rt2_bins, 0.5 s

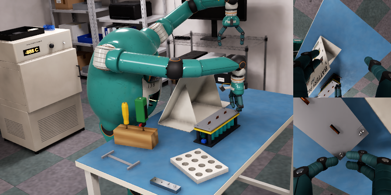R 546 58 90, -5 9 -99, -59 80 10, 14, tips 0 -16 129, 12 15 131, -12 15 130. L 396 413 321, -1 -1 -100, 91 40 -1, 100, tips 0 59 145, 12 -58 147, -12 -58 147. Base. Camera 1057 -1516 793, -50 79 -35, 86 51 -8

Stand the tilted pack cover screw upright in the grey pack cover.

0 93 128 133 120 126 183 227 128 128 128 128 128 128 128 128 128 128 128 128 128 128 128 52 128 128 128 128 128 128 128 128 128 128 128 128
